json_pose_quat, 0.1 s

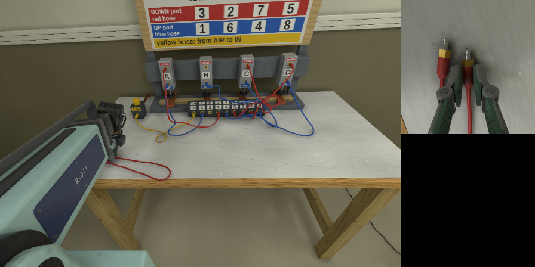R 578 165 19, 7 32 -94, 98 -19 0, 14. Base. Camera 27 -236 563, 78 4 -62, 2 -100 -5
{"arm": {"position": [0.578, 0.165, 0.019], "rotation": [0.105, -0.761, -0.628, -0.129], "gripper": 0.014}, "base": [0.000, 0.000, 0.000]}

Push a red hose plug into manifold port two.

{"arm": {"position": [0.578, 0.165, 0.020], "rotation": [0.105, -0.761, -0.628, -0.130], "gripper": 0.000}}
